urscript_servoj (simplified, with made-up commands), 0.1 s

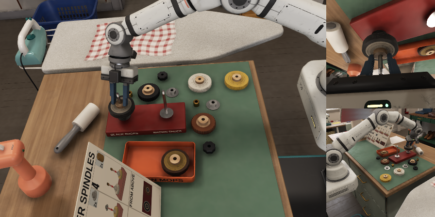R joints 5 57 60 33 62 84, 790 46 131, 13 48 -87, -97 26 -1, 31. Torso joints 600. Base. Camera 542 739 903, 10 -64 -76, -99 -3 -10
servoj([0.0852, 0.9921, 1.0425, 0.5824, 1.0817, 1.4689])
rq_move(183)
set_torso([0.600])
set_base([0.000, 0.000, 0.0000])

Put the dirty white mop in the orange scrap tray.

servoj([0.0849, 0.9379, 1.0011, 0.5569, 1.1630, 1.5267])
rq_move(255)
set_base([0.000, 0.000, -0.0001])
